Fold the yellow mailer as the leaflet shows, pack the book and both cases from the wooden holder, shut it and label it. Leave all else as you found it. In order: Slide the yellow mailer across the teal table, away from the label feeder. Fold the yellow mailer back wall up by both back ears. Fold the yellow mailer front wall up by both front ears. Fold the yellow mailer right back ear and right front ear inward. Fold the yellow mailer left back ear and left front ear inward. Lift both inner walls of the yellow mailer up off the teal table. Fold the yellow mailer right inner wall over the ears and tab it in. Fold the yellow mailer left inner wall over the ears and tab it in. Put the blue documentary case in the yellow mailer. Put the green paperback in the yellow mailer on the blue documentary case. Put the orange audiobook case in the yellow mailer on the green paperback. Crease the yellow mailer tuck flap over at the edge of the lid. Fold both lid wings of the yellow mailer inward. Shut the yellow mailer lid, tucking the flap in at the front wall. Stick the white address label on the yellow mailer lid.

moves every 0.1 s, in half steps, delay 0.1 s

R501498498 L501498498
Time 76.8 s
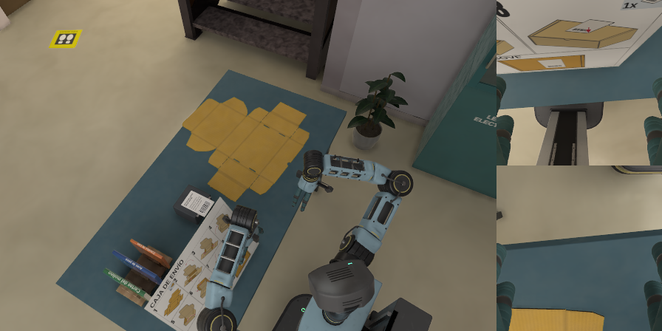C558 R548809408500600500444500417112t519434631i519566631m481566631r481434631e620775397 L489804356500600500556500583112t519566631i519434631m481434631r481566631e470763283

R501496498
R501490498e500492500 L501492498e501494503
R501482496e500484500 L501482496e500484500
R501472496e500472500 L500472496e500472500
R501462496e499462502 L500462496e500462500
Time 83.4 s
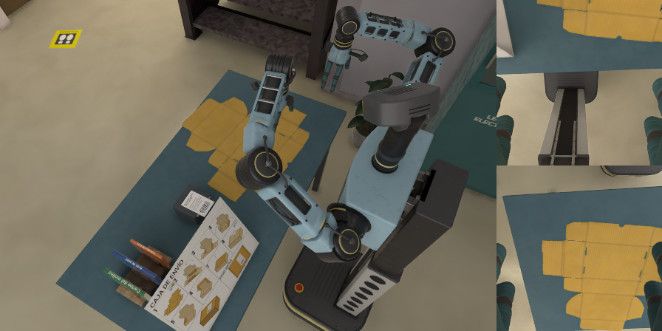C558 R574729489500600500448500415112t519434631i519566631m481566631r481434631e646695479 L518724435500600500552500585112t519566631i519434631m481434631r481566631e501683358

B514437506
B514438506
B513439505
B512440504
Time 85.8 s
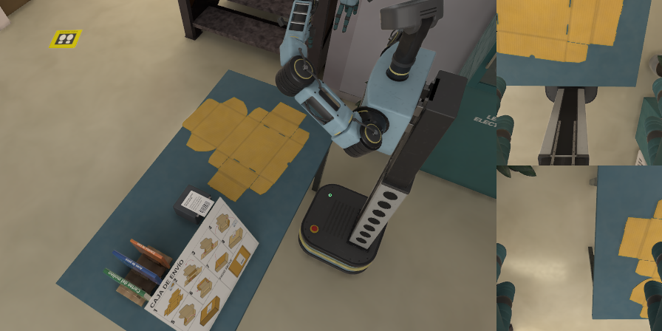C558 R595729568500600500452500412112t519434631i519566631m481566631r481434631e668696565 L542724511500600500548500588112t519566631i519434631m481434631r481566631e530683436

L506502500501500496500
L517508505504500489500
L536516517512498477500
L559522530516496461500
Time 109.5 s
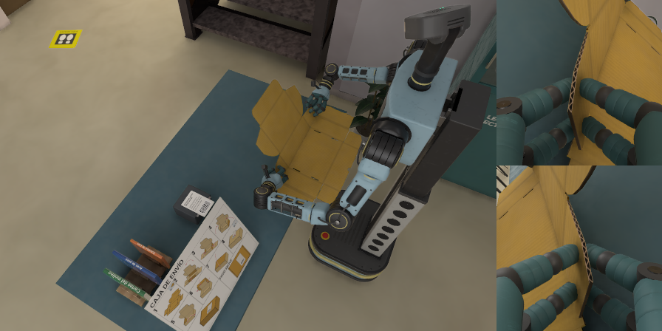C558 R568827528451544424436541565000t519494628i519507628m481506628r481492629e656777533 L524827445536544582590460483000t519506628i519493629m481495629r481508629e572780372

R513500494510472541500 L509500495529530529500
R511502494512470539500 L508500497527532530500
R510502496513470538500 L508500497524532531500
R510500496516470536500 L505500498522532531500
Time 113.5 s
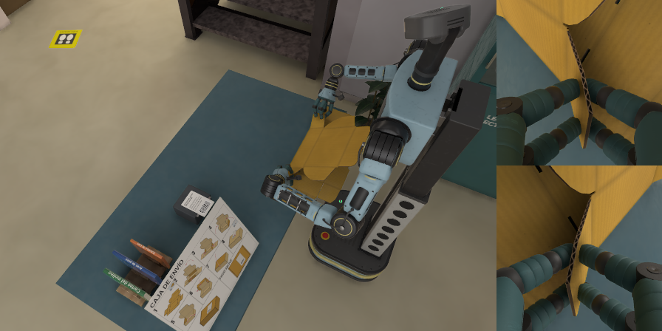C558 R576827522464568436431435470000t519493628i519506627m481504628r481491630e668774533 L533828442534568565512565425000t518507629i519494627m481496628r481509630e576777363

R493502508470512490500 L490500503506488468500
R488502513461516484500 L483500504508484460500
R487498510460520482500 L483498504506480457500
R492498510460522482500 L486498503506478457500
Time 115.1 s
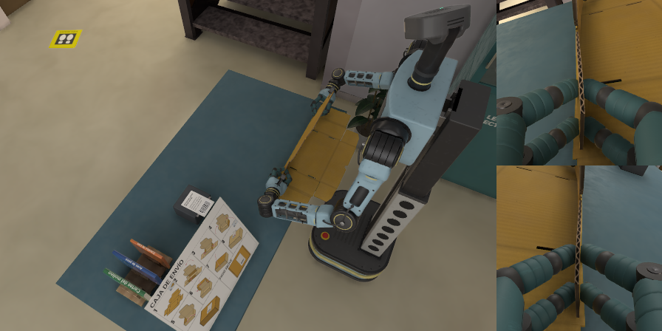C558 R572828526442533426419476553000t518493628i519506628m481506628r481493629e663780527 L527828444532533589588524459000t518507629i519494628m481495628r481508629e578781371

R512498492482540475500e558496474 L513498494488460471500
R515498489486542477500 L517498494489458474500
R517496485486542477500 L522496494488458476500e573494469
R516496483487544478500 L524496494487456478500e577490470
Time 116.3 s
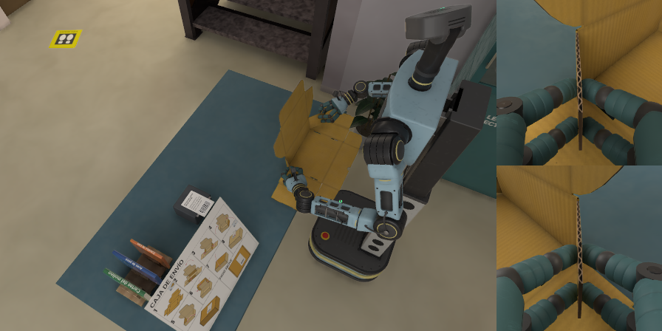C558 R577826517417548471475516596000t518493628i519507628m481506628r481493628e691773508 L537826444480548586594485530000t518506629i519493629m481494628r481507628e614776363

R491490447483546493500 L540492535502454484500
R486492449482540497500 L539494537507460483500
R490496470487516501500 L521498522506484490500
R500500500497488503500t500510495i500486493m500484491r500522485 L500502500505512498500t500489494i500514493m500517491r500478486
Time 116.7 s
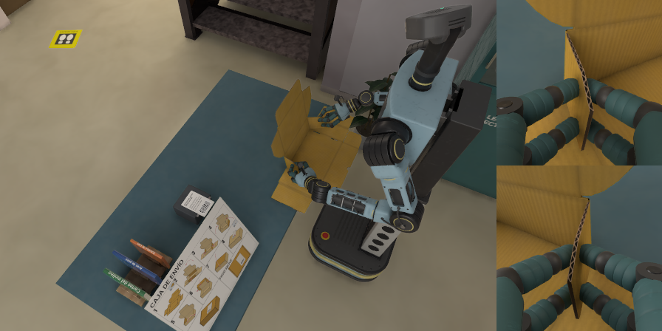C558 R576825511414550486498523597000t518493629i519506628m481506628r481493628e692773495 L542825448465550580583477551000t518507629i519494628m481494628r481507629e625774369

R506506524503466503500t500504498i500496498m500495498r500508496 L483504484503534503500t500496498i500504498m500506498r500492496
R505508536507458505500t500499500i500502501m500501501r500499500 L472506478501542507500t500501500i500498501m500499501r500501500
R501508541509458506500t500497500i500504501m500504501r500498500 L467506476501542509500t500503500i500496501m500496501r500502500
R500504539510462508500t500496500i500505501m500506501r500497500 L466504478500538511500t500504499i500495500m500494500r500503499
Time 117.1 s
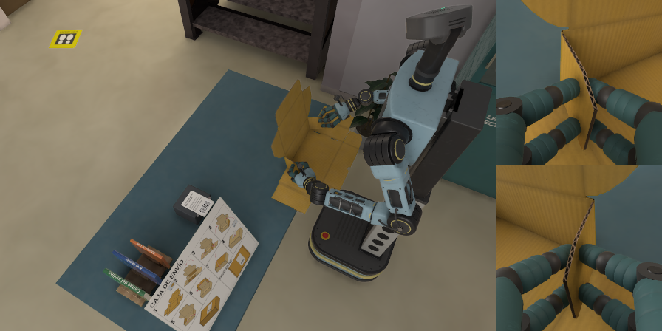C558 R577825513416548475485523596001t518491629i519508628m481506628r481490629e692772509 L541825447476548584589477539001t518509630i519493628m481494628r481510630e615776363

R500502528508472507500t500488501i500513502m500515503r500489501 L474502483501528509500t500513500i500486501m500484502r500512500
Ri500513502m500514503r500488502 Lt500511501i500484502r500513501
Rt500492501 Lt500508501i500489502m500489502r500509501
Rt500496501 Lt500503501r500504501
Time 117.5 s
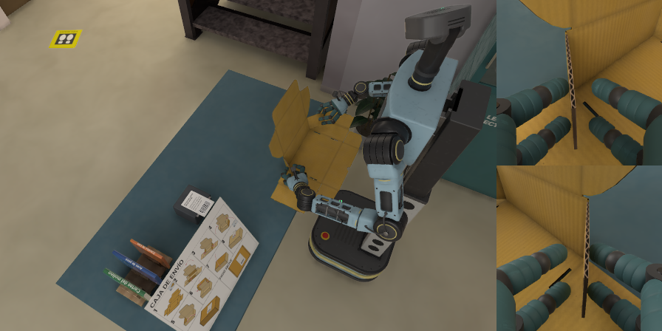C558 R577826517419546465470519594023t518480630i519519630m481519630r481481631e689773514 L537826444486547587595481525025t518521630i519479630m481481630r481521630e608777361

Li500499501m500498501
Lm500499501
R502498501m500501500r500499500 Lt500501500
R508490507501498492500 L499492491494502498500
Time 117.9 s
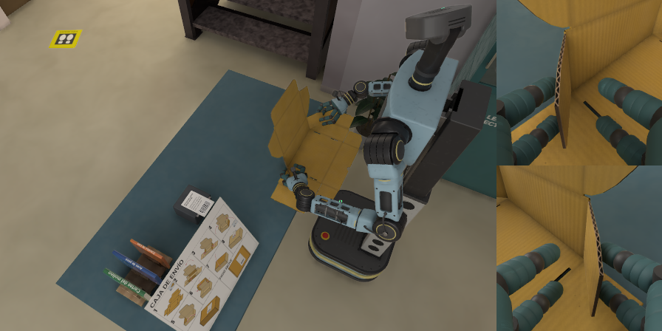C558 R577825517419546465470519594029t518477631i519522631m481522631r481478631e689773514 L537826444486547587595481525030t518523631i519477631m481477631r481523631e608777361

R518480514502496484500 L498480478485504494500
R531474519507492481500 L502474464480510496500
R540472518514488482500 L505472455478514502500
R544480513519482490500 L512480455482518512500
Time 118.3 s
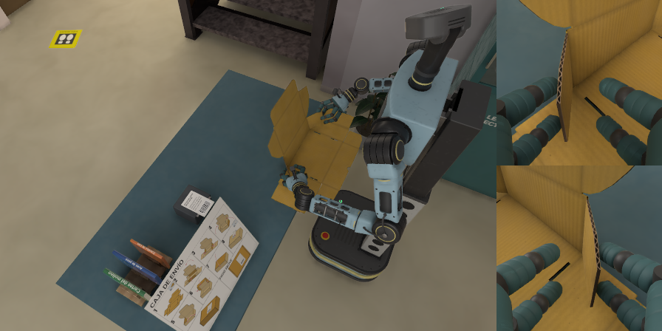C558 R580823519423553464469519593029t518477631i519522631m481523631r481477631e692768520 L537823441490553584595481523031t518523631i519477631m481477631r481523631e606774356

R543488505525478502500 L519488458488520523500
R545498496528476511500 L526498463494524530500
R544504492531474519500 L531504467498526536500
R543506489532474522500 L532508470501526539500
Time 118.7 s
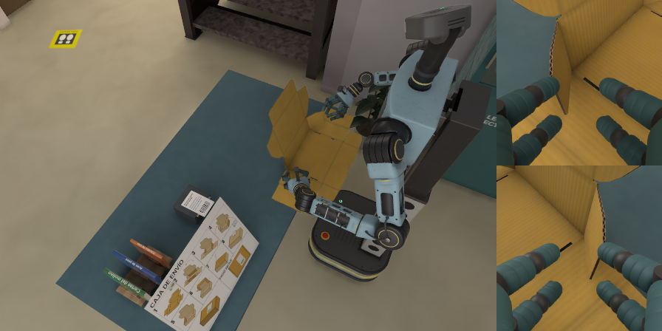C558 R587821520427558463458506591029t518477631i519522631m481523631r481477631e697763521 L540821434493558581599494513030t518523631i519477631m481477631r481523631e608770351

R541508489533474524500 L532508470503526540500
R541508489533474524500 L532508470503526540500
R543508489533472524500 L530508469501528539500
R543508489534472522500 L530508469501528539500
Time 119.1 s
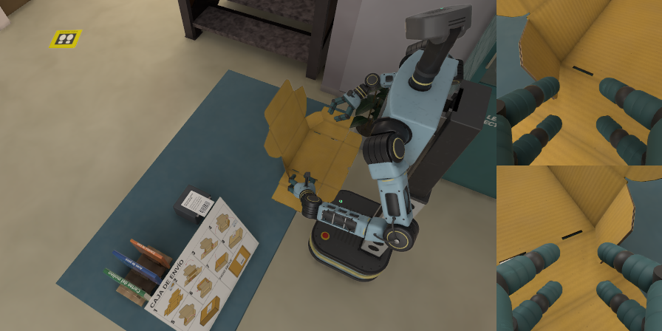C558 R594822518425555462446484583029t518477631i519522631m481523631r481477631e702760517 L545822429492555583599517499030t518523631i519477631m481477631r481523631e613766349

R541508490534472522500 L532508470501528539500
R541510489532472522500 L532510470503528540500
R541508489532474523500 L532510470503526540500
R541508489532474523500 L531508471503526540500
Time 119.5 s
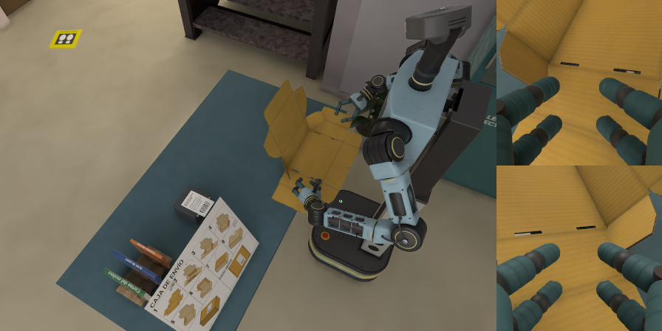C558 R601824517425553461438462568029t518477631i519522631m481523631r481477631e705759511 L550824424493553585591538484030t518523631i519477631m481477631r481523631e618764349

R543508489533474524500 L532508470501526541500
R541510489534472522500 L530508469501528541500
R541508490534472522500 L530510469501528539500
R541510490534472522500 L529508471501528539500
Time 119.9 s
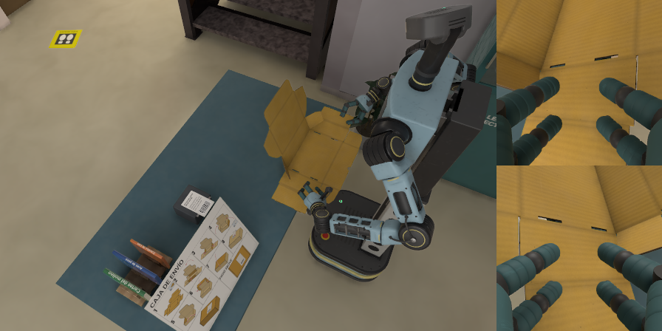C558 R608825515424550459435442550029t518477631i519522631m481523631r481477631e707757505 L555825419494550586577558472030t518523631i519477631m481477631r481523631e622761349

R541508490532472523500 L531508471503528540500
R541508490532472523500 L531508471503528540500
R541508489532474523500 L531508471501528539500
R541510490534474522500 L529508471501526539500
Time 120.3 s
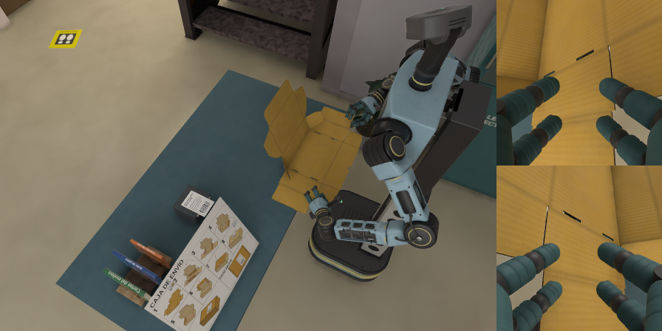C558 R614826513424548456438427528029t518477631i519522631m481523631r481477631e708757501 L560826414496548588557573463030t518523631i519477631m481477631r481523631e626760350

R541508490534474522500 L529510471501526539500
R541508490534472522500 L530510469501526539500
R541508490532472522500 L531510471501528539500
R539512490532472522500 L530510473501528539500
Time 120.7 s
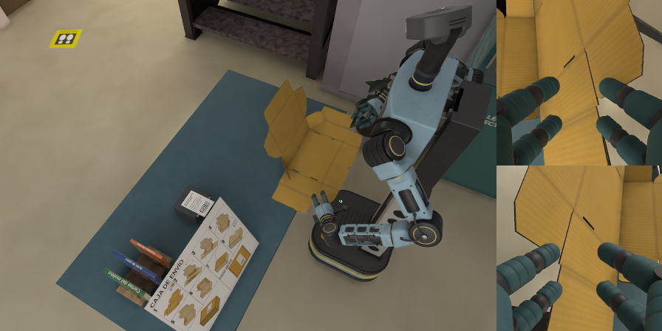C558 R621827512424546454446416505029t518477631i519522631m481523631r481477631e708755497 L566828410499547588533584456030t518523631i519477631m481477631r481523631e628758350

R537514489530474521500 L529514475501526539500
R534524486529476520500 L528522479503524536500
R526532484527478519500 L528532485503522531500
R514548482518484514500 L520548497502516522500
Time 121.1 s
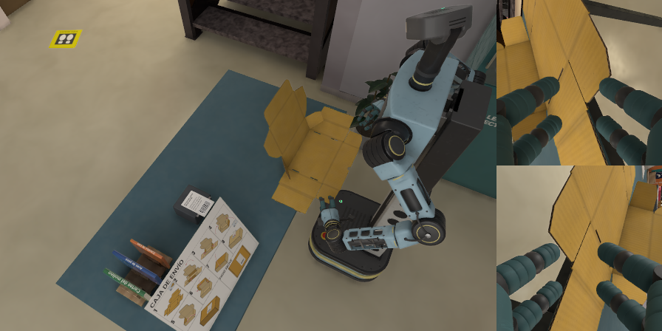C558 R627830509426546451457411483029t518477631i519522631m481523631r481477631e708756494 L570830406501545589508589455030t518523631i519477631m481477631r481523631e629758352

R499558480 L515560510
R493550484506496502500 L507552514500504506500
R493532491
hold
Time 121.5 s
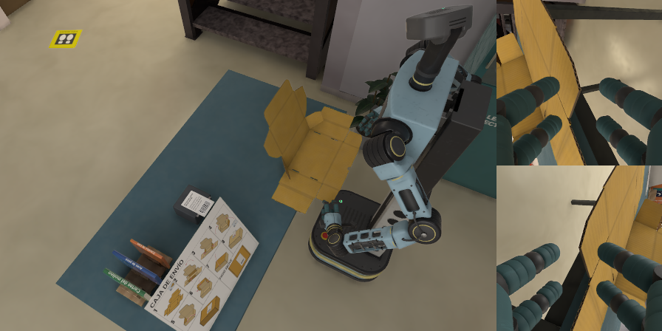C558 R628838507426545450463411475029t518477631i519522631m481523631r481477631e705760494 L573838407503545589499589455030t518523631i519477631m481477631r481523631e628763354

R498504499
L500500500498500499500
hold
hold
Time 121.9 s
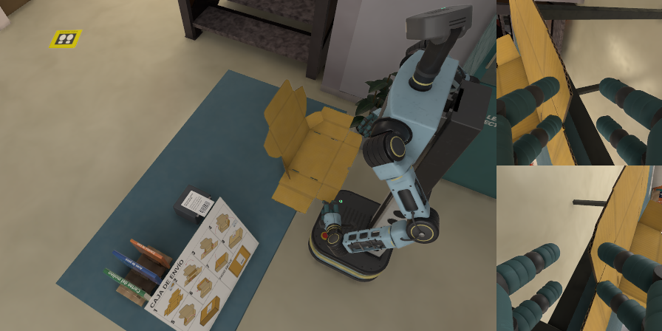C558 R628839506426545450463411474029t518477631i519522631m481523631r481477631e705761494 L573839407503545589498589455030t518523631i519477631m481477631r481523631e628763354

hold
hold
R497502501 L497500503
hold
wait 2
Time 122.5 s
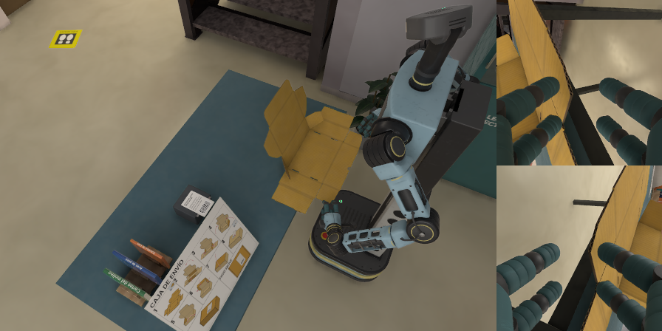C558 R628839506426545450463411474029t518477631i519522631m481523631r481477631e705761494 L573839407503546589498589454030t518523631i519477631m481477631r481523631e628763354

hold
R493500497t500502500i500498500m500497500r500503500 L499500508t500499500i500504499m500503499r500498500
R485500490t500508498i500489497m500488497r500513497 L500500515t500492498i500514496m500514496r500488497
R475500481t500504499i500494499m500494499r500507498 L500500526t500496499i500507498m500506498r500495499
R471500475t500499501i500501501m500501501r500499501 L500500532t500489497i500516495m500516495r500484495
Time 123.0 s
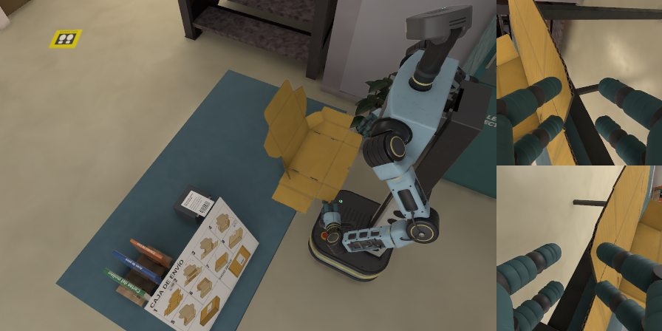C558 R626839505426545450463411474020t518482630i519517630m481517630r481483630e704761493 L573839408503546589498589454019t518519630i519484630m481484629r481518630e628763355

R466500473 L500500537t500503501i500494502m500494502r500505502
R466498471r500495501 L500500537
R469498475 L502500533
R474498479 L500500528
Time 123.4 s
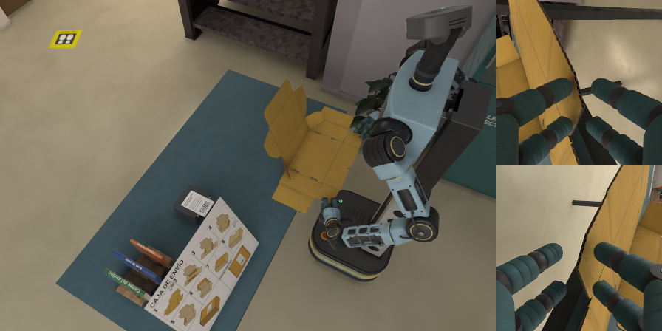C558 R622839502426545450463411474025t518479631i519520631m481520631r481480631e703762492 L573839413503546589498589454018t518519630i519484630m481484630r481516630e628764356

R482500486i500501500m500501500r500499500 L501500518r500502500
L500500511
hold
Rt500506500i500495500m500494500r500505500 Lt500496500i500505500m500505500r500495500
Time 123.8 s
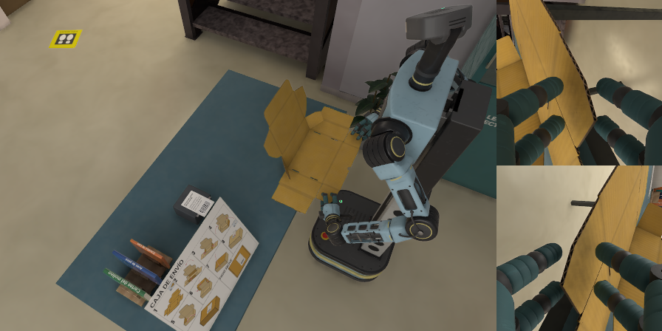C558 R619839499426545450463411474026t518479632i519521631m481521631r481479631e703763491 L574839417503546589498589454025t518521631i519480631m481480631r481521631e629764357

hold
Rt500506500i500495500m500494500 Lt500496500i500505500r500495500
Rt500506500i500495500m500494500r500505500 Lt500496500i500505500m500505500r500495500
Rt500506500i500495500m500494500r500505500 Lt500496500i500505500m500505500r500495500
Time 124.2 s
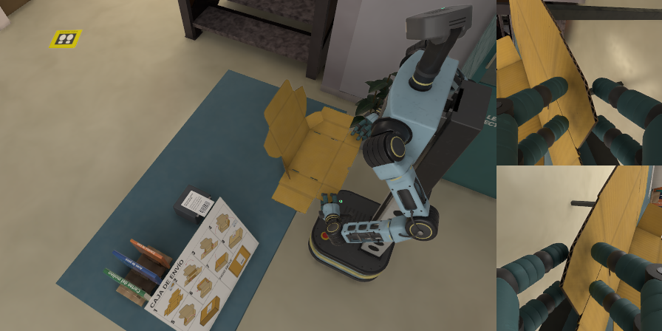C558 R619839499426545450463411474015t518485632i519516631m481515631r481484631e703763491 L574839417503546589498589454016t518517631i519484631m481484631r481516631e629764357

Rt500506500i500495500m500494500 Lt500496500i500505500r500495500
Rt500506500i500495500m500494500r500505500 Lt500496500i500505500m500505500r500495500
Rt500506499i500495500m500494499r500505500 Lt500496500i500505500m500505500r500495500
Rt500501499i500495500m500499499 Lt500496500i500505500m500505500r500495500
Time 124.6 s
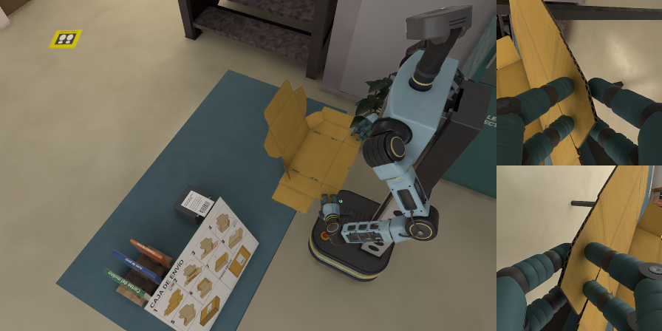C558 R619839499426545450463411474003t518492632i519511631m481510632r481489631e703763491 L573839417503546589498589454006t518512631i519490631m481489631r481511631e629764357

Ri500499500 Lt500496500i500500499m500505500r500499500
Rt500510495i500488494m500486493r500511495 Lt501500500i500502499m500501499r500498499
Rt500518491i500477487m500475487r500521488 Lt500493497i500514494m500512494r500486494
Rt501523487i500469480m500468480r500529481 Lt500486492i500525486m500523486r500475486
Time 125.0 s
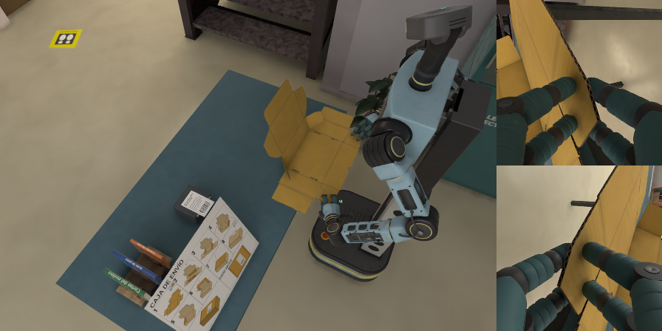C558 R619839499426545450463411474000t518493631i519509631m481509631r481492631e703763491 L574839417503546589498589455003t519510631i519490631m481491631r481510632e629764357

Ri500471481r500527482 Lt500481489i500531480m500530480r500469480
Rm500470481 Li500529481m500529481
Ri500472482 Lm500528482r500471481
Rt500521488 Li500528482
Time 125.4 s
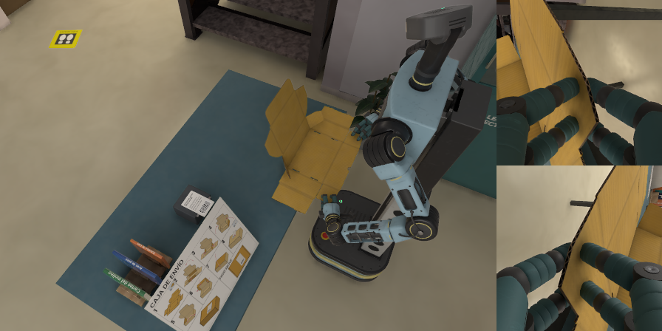C558 R619839499426545450463411474000t519493631i519508630m481507631r481493630e703763491 L574839417503545589498589455000t519508630i519493630m481493630r481507631e629764357

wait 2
R499490504491502485500e511490522 L498492499493500486500
R496482505481502473500 L496482500486500471500
R493474506474502462500 L493474501482500460500
R493472508471502460500 L490474503481500456500
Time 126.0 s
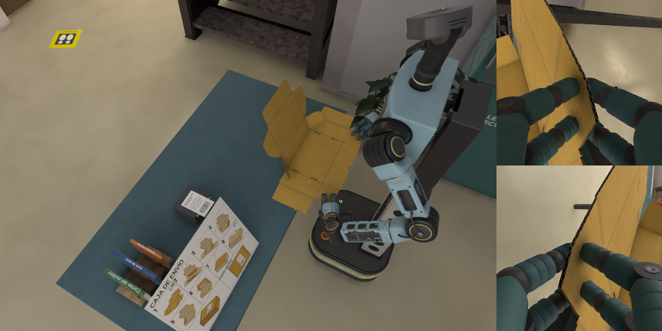C558 R618837499431549447454413481000t519493631i519507630m481507631r481493630e704761495 L573837417508549587509587451000t519508630i519493630m481493630r481507631e627763354

R490472509469502459500 L488474504482500454500
R487474510468502461500 L485476505483498452500
R485476511466504461500 L485478505483496450500
R485478511466506461500 L483480506485494451500
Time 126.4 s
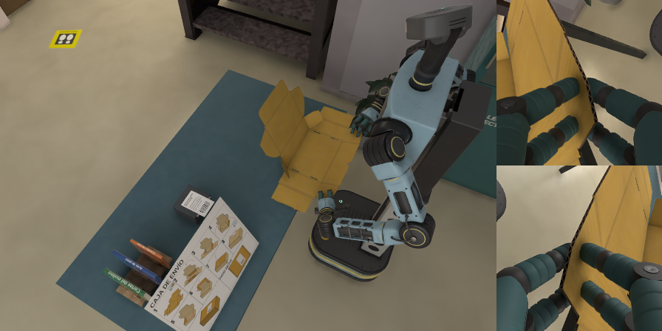C558 R617833500441552439436423496000t519493631i519507630m481507631r481493630e705761504 L572833418520553583530577444000t519508630i519493630m481493630r481507631e621763350

R484480513466506461500 L483482506485494451500
R482482512466508461500 L480482507485494451500
R481484514466508461500 L480484507485492451500
R481486514466510461500 L479486509485490453500
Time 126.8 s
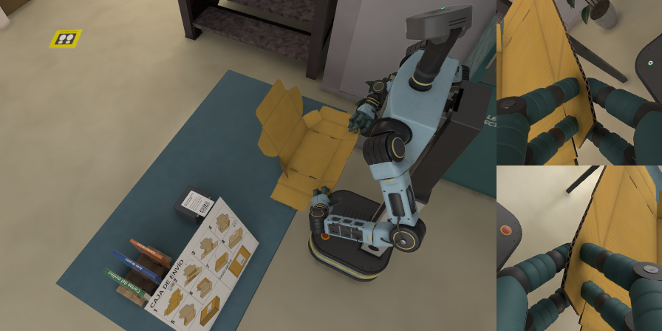C558 R614830501449552432422438511000t519493631i519507630m481507631r481493630e702762512 L569830420531552580551561440000t519508630i519494630m481493630r481507630e613765348

R481488514466512461500 L479488509485490453500
R481490514468514461500 L479490509485488453500
R481492514467516463500 L480494507485486453500
R482492512469518464500 L480496507486482455500
